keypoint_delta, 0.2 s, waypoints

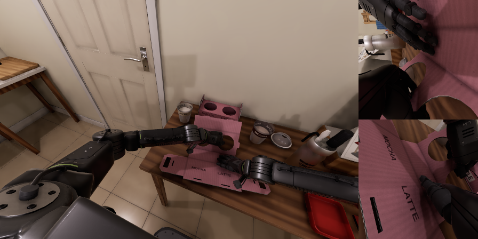R 221 597 246, 5 99 -13, -34 14 93, 25, tips 47 87 62, 22 120 83, 3 131 83, -15 120 83, -34 104 70. L 182 557 413, 28 67 69, -92 0 38, 5, tips 15 -27 90, 15 -53 92, 5 -37 62, -8 -34 55, -18 -32 50. Base. Head 22 45. Camera 599, 0 71 70, 100 0 0

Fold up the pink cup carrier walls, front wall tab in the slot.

R500511502499498499509498472t499499500i501502498m498485514r501500500l500500500 L492509478514465522506465526t498500500i499500500m500501500r500500500l500500500 B500500500
